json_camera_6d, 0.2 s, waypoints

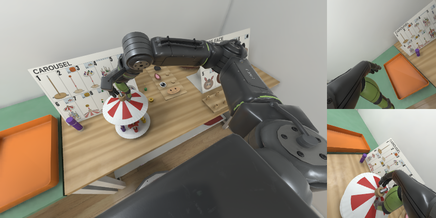R -161 -50 461, 0 58 82, -89 -37 26, 45, tips 15 17 124, 23 77 125, 7 78 125, -10 41 64, -21 39 59. L -571 133 132, 0 59 81, 48 71 -52, 96, tips 15 12 123, 21 -106 124, 4 -106 125, -13 -107 122, -28 -104 102. Base. Head -29 54. Camera 583, 0 -58 -81
{"right": {"position": [-0.161, -0.050, 0.461], "rotation": [-0.447, 0.729, -0.518, -0.894, -0.368, 0.255], "gripper": 0.045, "thumb": [0.015, 0.017, 0.124], "index": [0.023, 0.077, 0.125], "middle": [0.007, 0.078, 0.125], "ring": [-0.010, 0.041, 0.064], "little": [-0.021, 0.039, 0.059]}, "left": {"position": [-0.571, 0.133, 0.132], "rotation": [0.877, -0.391, 0.280, 0.481, 0.709, -0.516], "gripper": 0.096, "thumb": [0.015, 0.012, 0.123], "index": [0.021, -0.106, 0.124], "middle": [0.004, -0.106, 0.125], "ring": [-0.013, -0.107, 0.122], "little": [-0.028, -0.104, 0.102]}, "base": [0.000, 0.000, 0.000], "head": [-0.498, 0.949]}

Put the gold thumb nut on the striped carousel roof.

{"right": {"position": [-0.162, -0.057, 0.452], "rotation": [-0.447, 0.729, -0.518, -0.894, -0.368, 0.255], "gripper": 0.046, "thumb": [0.015, 0.018, 0.124], "index": [0.023, 0.077, 0.125], "middle": [0.007, 0.077, 0.125], "ring": [-0.010, 0.041, 0.065], "little": [-0.021, 0.039, 0.060]}, "left": {"position": [-0.571, 0.133, 0.132], "rotation": [0.877, -0.391, 0.279, 0.481, 0.709, -0.516], "gripper": 0.096, "thumb": [0.015, 0.012, 0.123], "index": [0.021, -0.106, 0.124], "middle": [0.004, -0.106, 0.125], "ring": [-0.013, -0.107, 0.122], "little": [-0.028, -0.104, 0.102]}, "base": [0.000, 0.000, 0.000], "head": [-0.497, 0.949]}
